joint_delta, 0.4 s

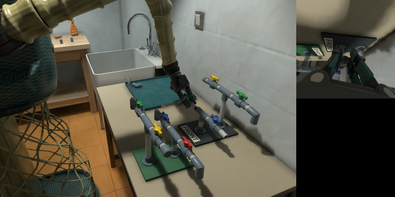R joints 112 2 20 93 93 64 -5, 795 -224 107, 18 -69 -70, 97 0 25, 21. Torso joints 753. Base. Camera 278 -1031 653, 30 82 -48, 94 -35 -2

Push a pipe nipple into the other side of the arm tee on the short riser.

R509516497510493487497479 B500500500
